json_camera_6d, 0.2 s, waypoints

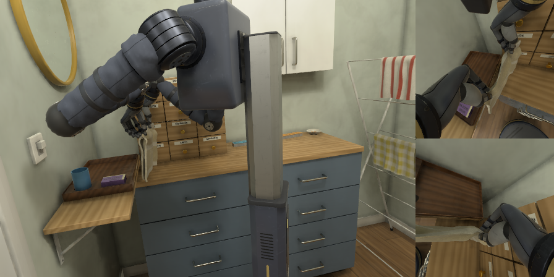R -295 -58 1232, 19 95 24, -93 10 35, 3, tips 11 30 125, 18 47 124, 3 48 126, -12 47 121, -28 49 109. L -275 -24 1080, 31 85 42, 81 -1 -58, 1, tips 16 -32 125, 17 -50 125, 4 -47 123, -12 -47 121, -28 -48 109. Base. Camera 419, -9 -96 -25
{"right": {"position": [-0.295, -0.058, 1.232], "rotation": [-0.304, 0.292, -0.907, -0.933, 0.102, 0.345], "gripper": 0.003, "thumb": [0.011, 0.030, 0.125], "index": [0.018, 0.047, 0.124], "middle": [0.003, 0.048, 0.126], "ring": [-0.012, 0.047, 0.121], "little": [-0.028, 0.049, 0.109]}, "left": {"position": [-0.275, -0.024, 1.080], "rotation": [0.496, -0.521, 0.695, 0.812, -0.006, -0.584], "gripper": 0.001, "thumb": [0.016, -0.032, 0.125], "index": [0.017, -0.050, 0.125], "middle": [0.004, -0.047, 0.123], "ring": [-0.012, -0.047, 0.121], "little": [-0.028, -0.048, 0.109]}, "base": [0.000, 0.000, 0.000]}

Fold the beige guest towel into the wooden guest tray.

{"right": {"position": [-0.314, -0.058, 1.233], "rotation": [-0.321, 0.289, -0.902, -0.931, 0.080, 0.357], "gripper": 0.000, "thumb": [0.017, 0.055, 0.117], "index": [0.019, 0.036, 0.120], "middle": [0.004, 0.042, 0.122], "ring": [-0.012, 0.047, 0.121], "little": [-0.028, 0.049, 0.109]}, "left": {"position": [-0.289, -0.022, 1.081], "rotation": [0.488, -0.493, 0.720, 0.827, -0.002, -0.562], "gripper": 0.000, "thumb": [0.017, -0.056, 0.117], "index": [0.019, -0.036, 0.120], "middle": [0.004, -0.045, 0.122], "ring": [-0.012, -0.047, 0.121], "little": [-0.028, -0.048, 0.109]}, "base": [0.000, 0.000, 0.000]}
